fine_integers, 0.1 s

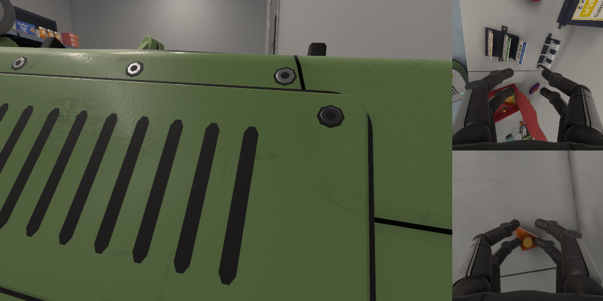R 651 -337 814, 15 35 -93, 92 -38 0, 24, tips 18 -20 147, 18 20 147, -18 20 146, -18 -20 147. L 524 504 1028, 50 -19 -85, 87 3 50, 46, tips 18 31 146, 18 -31 146, -18 -31 146, -18 31 146. Base. Camera 518 -447 1083, 16 96 -23, 99 -16 1
65080,-33739,81401,-24041,-16067,-4707,2419,1843,-2012,14660,1842,2007,14675,-1842,2000,14644,-1842,-2001,14664,52414,50396,102829,18664,18355,3149,4571,1842,3057,14621,1842,-3114,14641,-1842,-3114,14641,-1842,3116,14641,0,0,0

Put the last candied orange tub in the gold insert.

65092,-33743,81393,-24045,-16069,-4702,1604,1843,-1512,14660,1842,1507,14675,-1842,1500,14644,-1842,-1501,14664,52449,50387,102822,18661,18354,3142,4567,1842,3076,14626,1842,-3051,14651,-1842,-3051,14651,-1842,3052,14650,-1,15,0
